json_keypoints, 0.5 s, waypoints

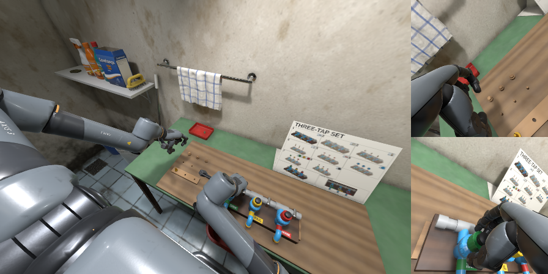R 409 70 127, 0 0 -100, 93 -37 0, 40, tips 17 18 124, 26 75 125, 6 73 125, -13 40 67. L 456 386 181, 1 0 -100, -99 16 -1, 22, tips 18 -20 108, 26 -73 109, 6 -44 75, -13 -40 66. Base. Camera 122 40 703, 63 35 -69, 48 -88 0
{"right": {"points": [409.6, 69.9, 246.6, 381.5, 80.5, 126.7, 437.1, 58.6, 126.6], "thumb": [16.6, 17.8, 123.9], "index": [26.1, 75.2, 125.2], "middle": [5.6, 72.9, 124.6], "ring": [-13.1, 40.2, 66.5]}, "left": {"points": [454.6, 385.6, 300.9, 435.0, 389.3, 180.7, 476.5, 382.6, 181.1], "thumb": [17.6, -19.7, 107.8], "index": [26.4, -73.1, 108.8], "middle": [5.6, -43.5, 74.5], "ring": [-13.1, -40.5, 66.2]}, "base": [0.0, 0.0, 0.000]}

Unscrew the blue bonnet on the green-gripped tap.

{"right": {"points": [409.1, 69.0, 222.3, 389.4, 76.4, 102.3, 428.5, 61.2, 102.3], "thumb": [18.0, 26.2, 122.1], "index": [24.9, 67.7, 123.3], "middle": [5.6, 69.1, 123.6], "ring": [-13.1, 40.2, 63.5]}, "left": {"points": [454.8, 385.3, 301.0, 435.3, 389.0, 180.8, 476.6, 382.3, 181.2], "thumb": [16.8, -20.0, 108.1], "index": [26.4, -72.7, 108.6], "middle": [5.6, -43.9, 74.1], "ring": [-13.2, -40.4, 66.3]}}
